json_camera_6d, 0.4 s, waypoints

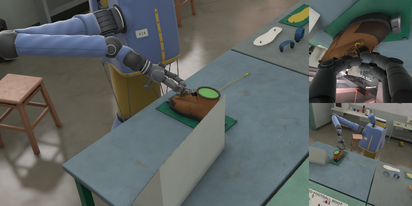R 126 -61 1762, 85 47 26, -9 -35 93, 0, tips 0 -8 158, 15 8 160, -15 6 159. Base. Camera 1911, -9 -80 -59
{"arm": {"position": [0.126, -0.061, 1.762], "rotation": [-0.525, 0.813, 0.253, -0.090, -0.349, 0.933], "gripper": 0.000, "thumb": [0.000, -0.008, 0.158], "index": [0.015, 0.008, 0.160], "middle": [-0.015, 0.006, 0.159]}, "base": [0.000, 0.000, 0.000]}

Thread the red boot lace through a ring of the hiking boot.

{"arm": {"position": [0.122, -0.053, 1.758], "rotation": [-0.525, 0.813, 0.254, -0.090, -0.349, 0.933], "gripper": 0.000, "thumb": [0.000, -0.006, 0.157], "index": [0.015, 0.007, 0.159], "middle": [-0.015, 0.006, 0.159]}, "base": [0.000, 0.000, -0.001]}
